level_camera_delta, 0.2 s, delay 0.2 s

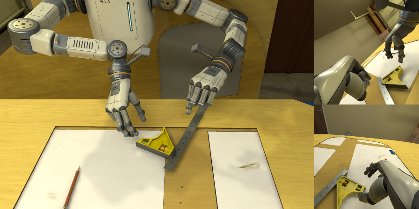R -82 499 473, 40 87 -28, -36 -13 -92, 52, tips 15 13 124, 23 79 125, 6 79 125, -10 40 66, -21 39 60. L 68 461 486, -37 81 -46, 48 59 65, 0, tips 22 -44 80, 17 -48 125, 6 -44 75, -10 -40 66, -22 -39 60. Camera 599, -3 67 75, 100 5 0

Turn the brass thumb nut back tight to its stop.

R476474521500500500499t500501500i500500500m500500500l500500500 L500500500t500500500i500499500m500500500r500500500l500500501
